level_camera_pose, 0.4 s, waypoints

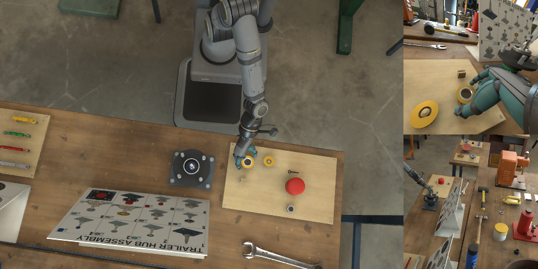R 168 1154 179, 34 85 -40, -77 0 -64, 40, tips 13 3 105, 13 75 106, 5 37 62. Base. Camera 1172, 1 97 23, 100 -1 0
R542789295534585460423500436040t500500500i500500500m500500500 B500500500

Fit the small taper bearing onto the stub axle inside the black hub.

R542789295534585460423500436025t500509500i500488500
